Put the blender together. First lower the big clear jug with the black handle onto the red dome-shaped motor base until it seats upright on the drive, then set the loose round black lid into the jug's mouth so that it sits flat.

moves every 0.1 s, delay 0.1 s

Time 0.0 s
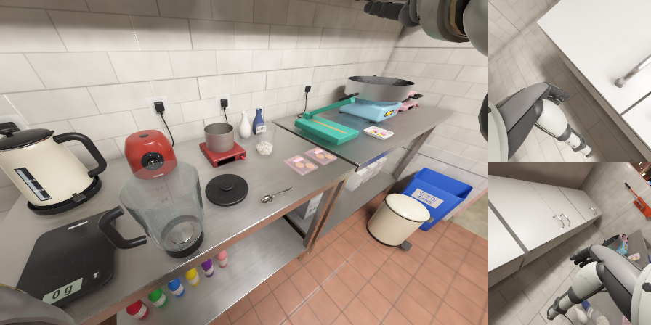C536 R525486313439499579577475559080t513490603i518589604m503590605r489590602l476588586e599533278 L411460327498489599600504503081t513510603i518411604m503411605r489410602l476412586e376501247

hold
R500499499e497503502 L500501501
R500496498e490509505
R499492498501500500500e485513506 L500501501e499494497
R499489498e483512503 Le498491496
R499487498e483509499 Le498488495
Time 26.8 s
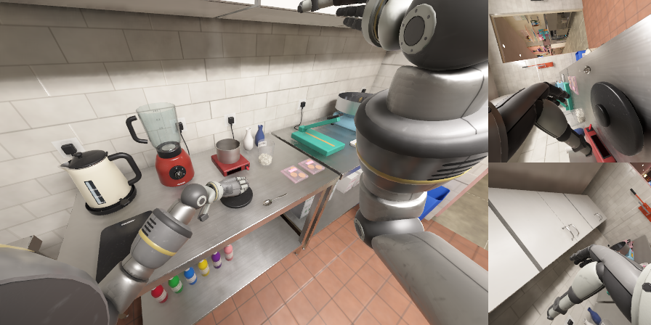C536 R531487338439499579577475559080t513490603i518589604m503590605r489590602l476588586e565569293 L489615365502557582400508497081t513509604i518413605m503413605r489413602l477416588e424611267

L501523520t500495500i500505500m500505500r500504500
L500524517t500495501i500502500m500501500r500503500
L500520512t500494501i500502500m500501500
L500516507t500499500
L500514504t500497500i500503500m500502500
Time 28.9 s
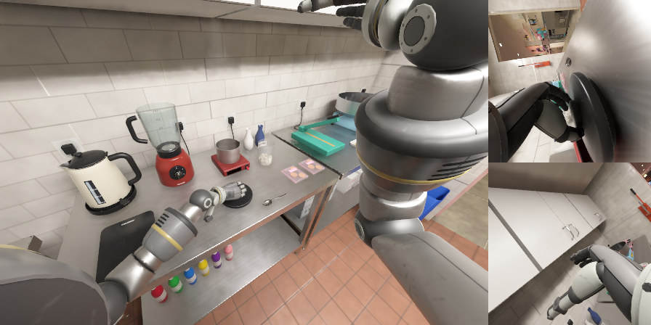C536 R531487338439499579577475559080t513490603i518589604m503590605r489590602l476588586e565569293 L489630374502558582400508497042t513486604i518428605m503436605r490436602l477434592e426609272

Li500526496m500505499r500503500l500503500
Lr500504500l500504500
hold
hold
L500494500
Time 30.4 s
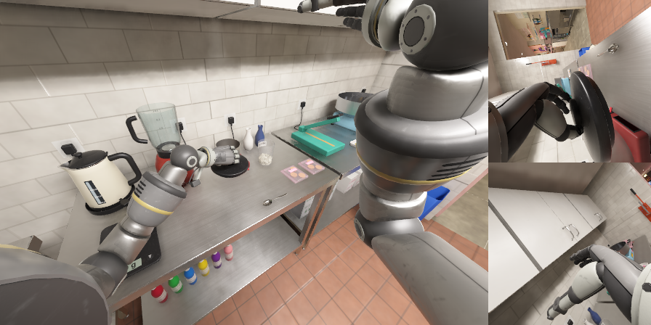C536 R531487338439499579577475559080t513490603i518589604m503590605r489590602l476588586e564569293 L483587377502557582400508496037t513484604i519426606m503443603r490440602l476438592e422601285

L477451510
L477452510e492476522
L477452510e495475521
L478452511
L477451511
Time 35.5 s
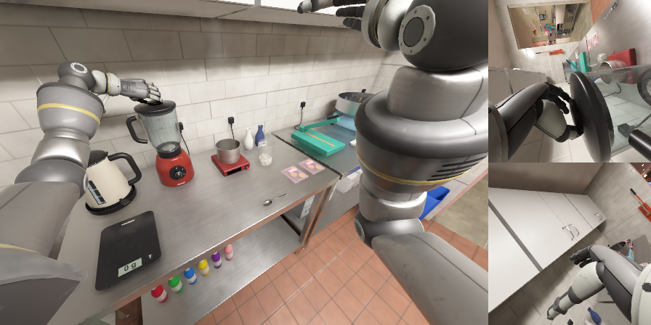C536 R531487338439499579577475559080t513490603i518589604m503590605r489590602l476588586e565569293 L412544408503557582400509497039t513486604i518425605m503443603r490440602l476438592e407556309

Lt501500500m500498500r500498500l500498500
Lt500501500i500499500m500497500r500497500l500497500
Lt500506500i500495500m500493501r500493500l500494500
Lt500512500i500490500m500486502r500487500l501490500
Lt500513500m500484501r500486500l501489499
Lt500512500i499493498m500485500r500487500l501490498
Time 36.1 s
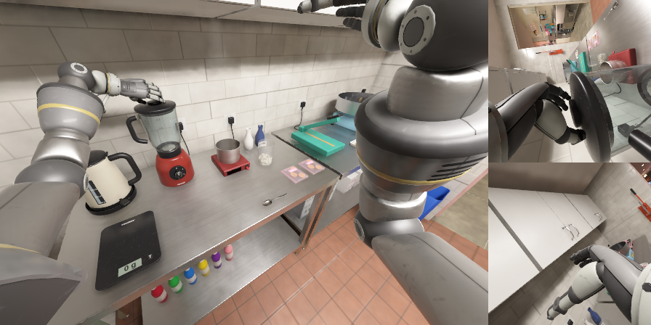C536 R531487338439499579577475559080t513490603i518589604m503590605r489590602l476588586e565569293 L412544408503557582401510497058t513494604i518416606m503431605r489429602l477428592e407557309

Lt500508500m500489500r500490500l500492497
Ll499493497
Li500497499
hold
L500494497i500498499
L500486492l500498499
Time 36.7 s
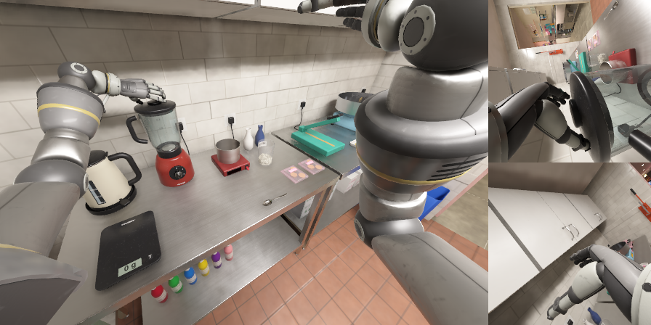C536 R531487338439499579577475559080t513490603i518589604m503590605r489590602l476588586e565569293 L412544408503557582401510497077t513505604i517413605m503418605r489416602l477419589e407557309

L499481478i501500500
L499481463i500499500
L498484452i500499500
L498488448i500501500
L498491448i500502500
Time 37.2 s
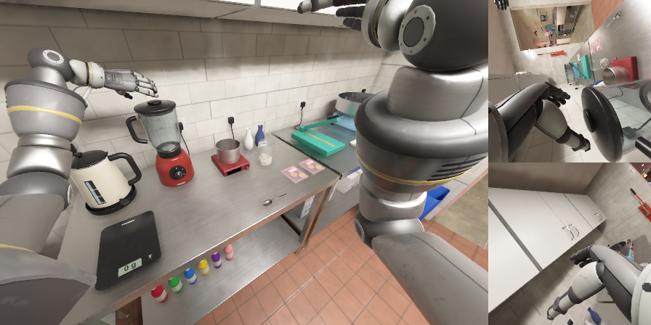C536 R531487338439499579577475559080t513490603i518589604m503590605r489590602l476588586e565569293 L412536394502557582401509496076t513505604i517414605m503417605r489416602l477418589e399561301

L499492449i500502500
L499493458499500500500i500499499
L499495470
L499498484
L499499494
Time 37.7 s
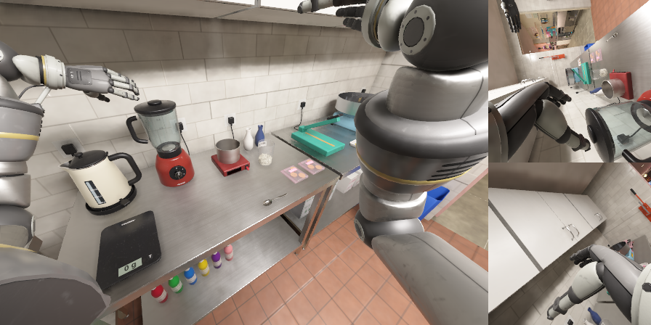C536 R531487338439499579577475559080t513490603i518589604m503590605r489590602l476588586e565569294 L411531370502557582400509496073t513505604i517420607m503417605r489416602l477418589e391568288

hold
L500500500
hold
hold
hold
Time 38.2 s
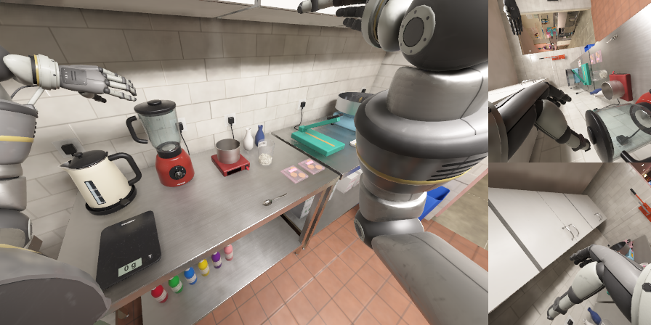C536 R531487338439499579577475559080t513490603i518589604m503590605r489590602l476588586e565569293 L411531368502557582400509496073t513505604i517420607m503417605r489416602l477418589e390568288

hold
hold
hold
hold
hold
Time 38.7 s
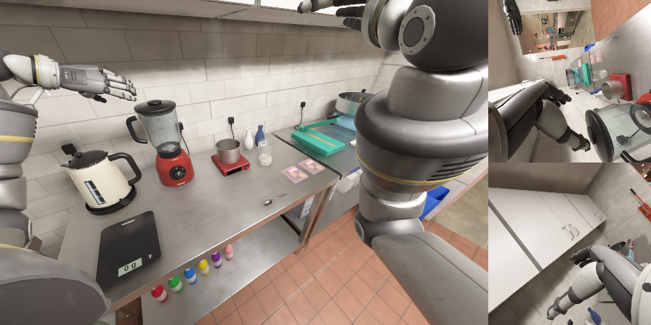C536 R531487338439499579577475559080t513490603i518589604m503590605r489590602l476588586e565569293 L411531368502557582400509496073t513505604i517420607m503417605r489416602l477418589e390568288

done
